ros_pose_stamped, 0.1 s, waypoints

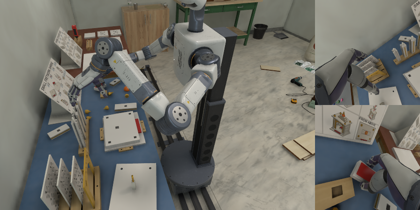R 602 -443 30, 0 0 -100, 78 -63 0, 48, tips 15 17 124, 24 81 125, 6 81 125, -10 41 57, -21 41 52. L 585 264 429, 0 0 -100, -100 0 0, 96, tips 15 12 123, 21 -106 124, 4 -106 125, -13 -107 122, -28 -104 102. Base. Camera 476 942 895, -18 -76 -63, -97 24 -1
right_pose: {position: {x: 0.6017, y: -0.4434, z: 0.0299}, orientation: {x: -0.903, y: -0.430, z: 0.001, w: 0.002}}
right_gripper: {position: 0.0482}
right_thumb: {thumb_x: 0.0152, thumb_y: 0.0175, thumb_z: 0.1241}
right_index: {index_x: 0.0236, index_y: 0.0806, index_z: 0.1253}
right_middle: {middle_x: 0.0062, middle_y: 0.0809, middle_z: 0.1251}
right_ring: {ring_x: -0.0097, ring_y: 0.0411, ring_z: 0.0574}
right_little: {little_x: -0.0215, little_y: 0.0406, little_z: 0.0523}
left_pose: {position: {x: 0.5852, y: 0.2640, z: 0.4292}, orientation: {x: -0.707, y: 0.707, z: 0.000, w: 0.000}}
left_gripper: {position: 0.0960}
left_thumb: {thumb_x: 0.0151, thumb_y: 0.0120, thumb_z: 0.1231}
left_index: {index_x: 0.0211, index_y: -0.1056, index_z: 0.1242}
left_middle: {middle_x: 0.0040, middle_y: -0.1062, middle_z: 0.1253}
left_ring: {ring_x: -0.0126, ring_y: -0.1069, ring_z: 0.1215}
left_little: {little_x: -0.0281, little_y: -0.1044, little_z: 0.1022}
base: {forward: 0.0000, left: 0.0000, turn_left: 0.000}

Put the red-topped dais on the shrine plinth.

right_pose: {position: {x: 0.6017, y: -0.4434, z: 0.0359}, orientation: {x: -0.903, y: -0.430, z: 0.001, w: 0.002}}
right_gripper: {position: 0.0339}
right_thumb: {thumb_x: 0.0171, thumb_y: 0.0454, thumb_z: 0.1169}
right_index: {index_x: 0.0224, index_y: 0.0662, index_z: 0.1234}
right_middle: {middle_x: 0.0060, middle_y: 0.0653, middle_z: 0.1213}
right_ring: {ring_x: -0.0098, ring_y: 0.0412, ring_z: 0.0570}
right_little: {little_x: -0.0211, little_y: 0.0407, little_z: 0.0523}
